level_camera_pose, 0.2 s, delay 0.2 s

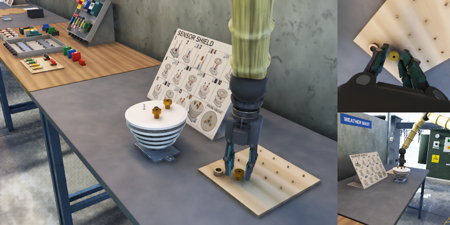R 183 510 736, 0 100 0, 92 0 -40, 37. Camera 555, 0 43 90, 100 0 0
R546627434500600500592500460037

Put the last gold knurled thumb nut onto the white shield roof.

R546628434500600500592500460012
